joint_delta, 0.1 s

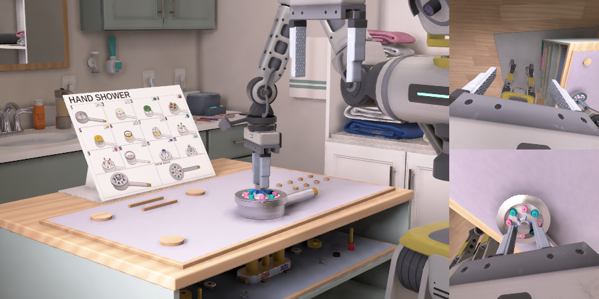R joints 3 146 -67 135 -48 21 171, 145 -464 88, 0 0 -100, -26 -96 0, 35. L joints 138 16 -107 80 135 -97 60, 401 44 377, 0 0 -100, 0 -100 0, 110. Torso joints 470. Base. Camera 1066 803 442, -54 -83 -18, -84 54 0

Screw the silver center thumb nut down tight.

R505497499500491503363500 L500500500501500501501500 B500500500
